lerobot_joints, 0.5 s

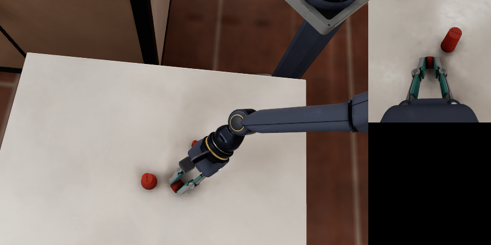R joints -61 82 -50 112 164 36 80, 608 112 802, 71 -2 -71, -2 -100 0, 20. Camera 671 196 1600, -20 -23 -95, -78 63 1
{"j1.pos": -61.2, "j2.pos": 81.8, "j3.pos": -49.8, "j4.pos": 112.0, "j5.pos": 163.6, "j6.pos": 36.1, "j7.pos": 79.7, "grip.pos": 20}

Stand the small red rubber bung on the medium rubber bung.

{"j1.pos": -60.5, "j2.pos": 78.9, "j3.pos": -50.3, "j4.pos": 111.8, "j5.pos": 157.1, "j6.pos": 33.5, "j7.pos": 78.2, "grip.pos": 16}
